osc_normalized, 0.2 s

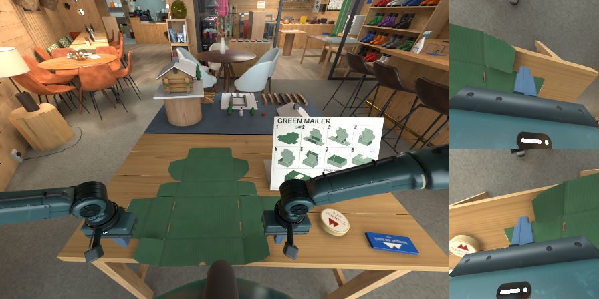R 345 -163 62, 1 -1 -100, 0 100 -1, 0. L 343 288 62, 0 1 -100, 0 100 1, 0. Base. Head -1 39. Camera 114 -1 590, 78 -1 -63, -2 -100 0

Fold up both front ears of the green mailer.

[-0.003, -0.009, -0.003, 0.000, 0.000, 0.000, 1.00, -0.001, 0.004, 0.000, 0.000, 0.000, 0.000, 1.00, 0.000, 0.000, 0.000, 0.000, 0.000]
